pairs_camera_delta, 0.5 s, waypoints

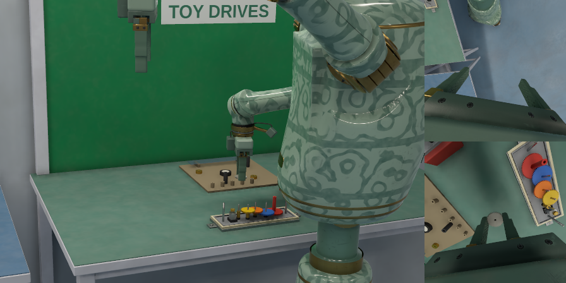R 84 96 2073, -3 96 27, 9 28 -96, 31. L -126 -149 1292, -3 96 27, 4 27 -96, 110. Base. Camera 1550, 3 -96 -27

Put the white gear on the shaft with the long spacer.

R: position x=-9 y=+32 z=-112 rotation rx=-0.3 ry=+0.0 rz=+0.0 grip=-10 | L: position x=+0 y=+0 z=+0 | base forward=+0 left=+0 turn_left=+0.0
